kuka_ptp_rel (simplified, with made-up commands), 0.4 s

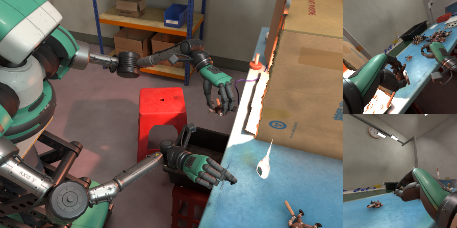R joints 72 14 -74 72 -48 -92 128, 738 -120 866, 92 -27 -27, 6 -61 79, 0, tips 15 37 124, 16 57 125, 6 45 62, -10 43 56, -22 42 51. L joints 74 31 -32 87 71 -63 -6, 689 93 938, 21 -37 -90, -71 57 -40, 34, tips 16 -23 124, 23 -72 125, 6 -72 125, -10 -43 56, -22 -42 51. Torso joints 126. Camera 650 -642 1493, -12 77 -63, 99 16 1

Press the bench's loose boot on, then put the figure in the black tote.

R: PTP_REL {A1 1.32, A2 1.63, A3 -6.25, A4 -2.85, A5 -10.99, A6 -1.46, A7 0.85}
R: GRIP(0.4)
L: PTP_REL {A1 0.70, A2 -2.20, A3 -1.70, A4 -0.83, A5 -2.50, A6 0.98, A7 1.12}
L: GRIP(19.3)
